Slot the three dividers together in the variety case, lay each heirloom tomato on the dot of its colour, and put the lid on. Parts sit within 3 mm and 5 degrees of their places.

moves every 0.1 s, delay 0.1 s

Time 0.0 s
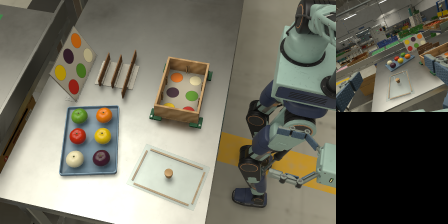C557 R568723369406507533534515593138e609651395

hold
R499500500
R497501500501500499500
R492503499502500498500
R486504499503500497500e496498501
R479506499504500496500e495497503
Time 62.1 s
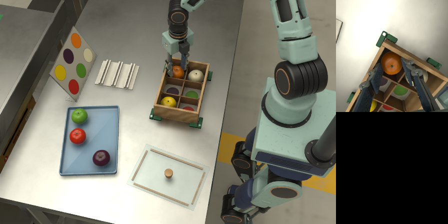C557 R507775483500600500585500553047e564639474

hold
R500500500
hold
R500500500500501500503
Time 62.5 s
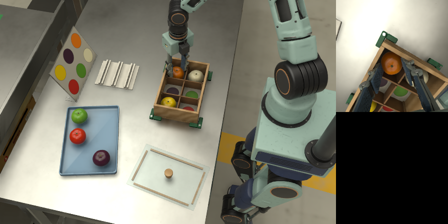C557 R507776483500600500585500553047e564639474

hold
hold
hold
hold
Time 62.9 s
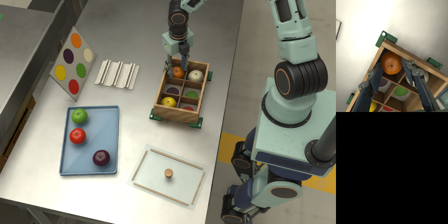C557 R507776483500600500585500553049e563639474

hold
R500497500
R500492500
R500485500
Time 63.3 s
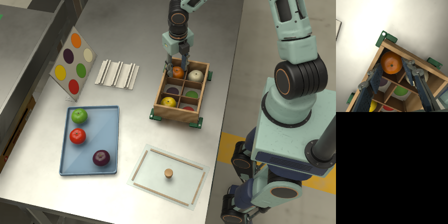C557 R507775483500600500585500553050e564639474

R500480500
R500475500
R499472500499499500514
R492473495499498500500
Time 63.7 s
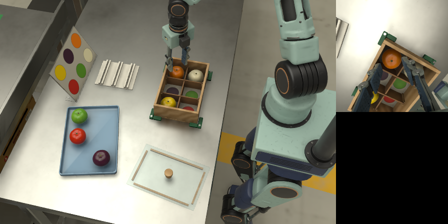C557 R507764483500600500585500553051e569633469

R483477490500497500500
R468487483500495500500
R458495477500494499500
R453501474500493499500
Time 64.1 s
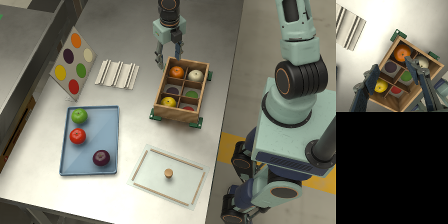C557 R497757478500600500582500558064e567632467

R451502473500493500500
R452503473500493501500
R452503473500493501500
R452502473500493501500
